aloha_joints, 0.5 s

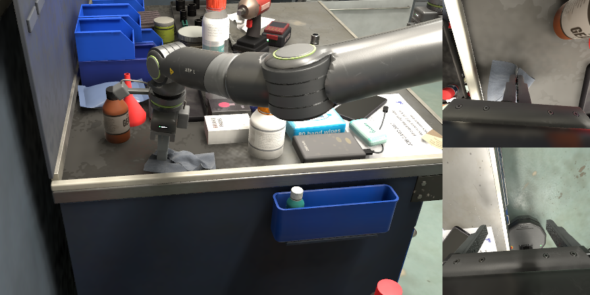R joints 60 -21 57 -5 -115 28, 596 65 992, 0 0 -100, 0 -100 0, 110. L joints -8 78 60 82 -70 50, 331 768 916, 10 9 -99, 98 -15 8, 2. Torso joints 761. Camera -534 794 1496, 82 -14 -55, -15 -99 3
[-0.136, 1.370, 1.051, 1.434, -1.219, 0.873, 0.02, 1.053, -0.364, 0.999, -0.081, -2.002, 0.492, 1.00, 0.761]

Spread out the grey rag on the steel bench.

[-0.147, 1.405, 1.075, 1.406, -1.291, 1.109, 0.03, 1.052, -0.365, 1.003, -0.082, -2.004, 0.491, 1.00, 0.761]
